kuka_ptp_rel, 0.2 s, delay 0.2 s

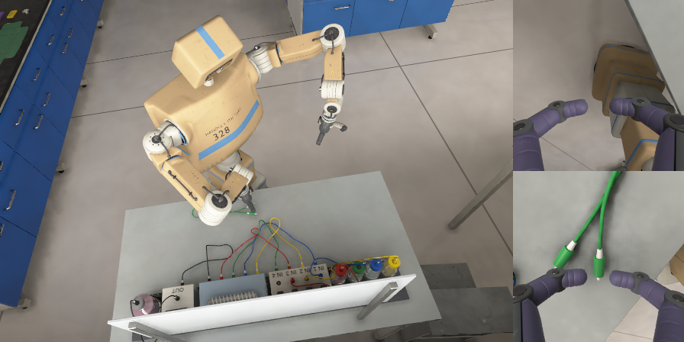R joints 76 11 -117 118 -63 -31 37, 230 -105 22, 6 12 -99, -91 43 0, 22, tips 0 -20 130, 0 19 130. L joints 113 39 -126 111 -65 16 -98, 337 295 171, -13 -3 -99, 24 -97 0, 21, tips 0 19 130, 0 -19 131. Torso joints 567. Base. Camera 781 -539 1312, -41 38 -83, 77 64 -9

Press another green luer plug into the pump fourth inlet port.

R: PTP_REL {A1 -1.18, A2 0.14, A3 -0.52, A4 -1.41, A5 1.21, A6 -0.64, A7 -1.79}
R: GRIP(22.3)
L: GRIP(21.6)
